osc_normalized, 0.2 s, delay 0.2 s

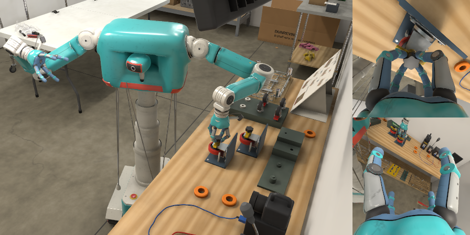R 342 -319 349, 21 92 -33, 91 -31 -29, 126, tips 0 -73 123, 72 0 123, 0 72 123, -72 0 123. L 367 407 106, -1 -1 -100, 50 86 -1, 27, tips 0 21 122, 21 0 122, 0 -20 122, -21 0 122. Base. Camera 1575 377 1012, -82 -11 -56, -15 99 3

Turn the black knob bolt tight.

[0.000, 0.000, 0.000, 0.000, 0.000, 0.000, -1.00, 0.000, 0.000, 0.000, 0.000, 0.000, 0.000, 0.000, 0.000, 0.000, 0.000, 0.000, 0.000, 0.000, 0.000, 0.000, -0.008, -0.006, -0.654, 0.80, 0.000, 0.000, 0.000, 0.000, 0.000, 0.000, 0.000, 0.000, 0.000, 0.000, 0.000, 0.000, 0.000, 0.000, 0.000]
